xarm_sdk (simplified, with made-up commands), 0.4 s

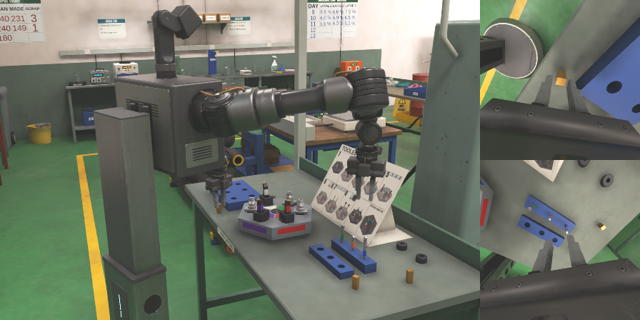R 471 -449 233, 0 0 -100, 42 -91 0, 28. L 395 206 43, 0 0 -100, 100 8 0, 28. Base. Camera -721 -1260 751, 62 74 -27, 76 -65 -2
right.set_servo_cartesian([470.6, -449.3, 232.6, -179.8, 0.2, 25.1])
right.set_gripper_position(215)
left.set_servo_cartesian([394.7, 206.1, 43.2, 179.9, 0.0, 94.6])
left.set_gripper_position(214)
base.move(0.0, 0.0, 0.0)

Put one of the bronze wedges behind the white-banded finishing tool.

right.set_servo_cartesian([470.6, -449.3, 232.6, -179.7, 0.2, 25.1])
left.set_servo_cartesian([394.7, 206.4, 41.2, 179.9, 0.0, 94.6])
left.set_gripper_position(0)
